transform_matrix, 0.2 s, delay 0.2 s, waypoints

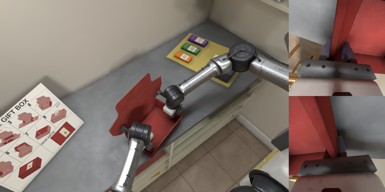R 487 94 29, 0 0 -100, 26 -96 0, 9. L 427 314 46, 0 0 -100, 27 -96 0, 33. Base. Camera 170 409 880, 49 -26 -83, -57 -82 -8
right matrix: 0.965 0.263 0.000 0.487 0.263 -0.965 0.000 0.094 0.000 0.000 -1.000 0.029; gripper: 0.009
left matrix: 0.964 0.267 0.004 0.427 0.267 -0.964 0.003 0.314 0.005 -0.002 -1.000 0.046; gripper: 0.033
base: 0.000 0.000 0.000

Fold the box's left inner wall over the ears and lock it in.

right matrix: 0.964 0.264 -0.001 0.487 0.264 -0.964 0.014 0.094 0.002 -0.013 -1.000 0.029; gripper: 0.001
left matrix: 0.964 0.268 -0.001 0.425 0.268 -0.964 0.002 0.319 0.000 -0.003 -1.000 0.037; gripper: 0.000
